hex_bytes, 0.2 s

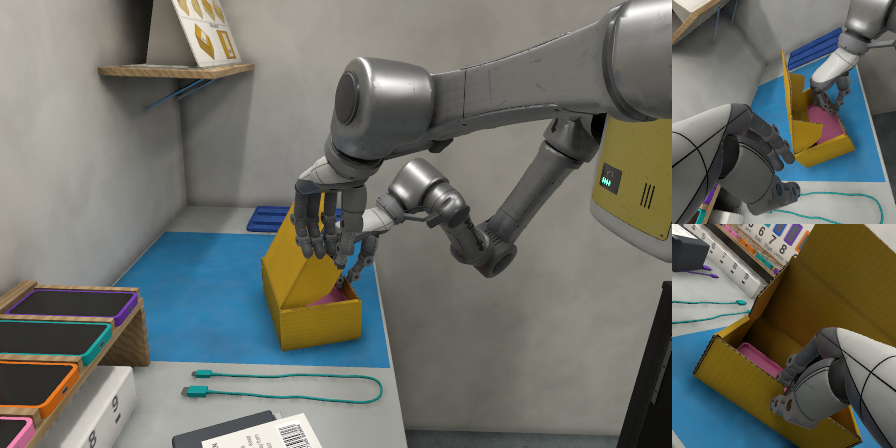R 26 403 800, -21 97 -7, -93 -22 -30, 0, tips 17 42 134, 25 57 135, 6 56 135, -11 57 131. L 5 250 580, 0 100 1, 49 1 -87, 22, tips 15 -32 134, 25 -69 135, 7 -70 135, -11 -71 132. Base. Camera 1316, 1 34 94, 100 -3 0

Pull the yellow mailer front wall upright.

7FC80E7868B37E0897FFF800800800800800800800800800800800800800800800800800800CB4800800800800800800800800800800800800800800800
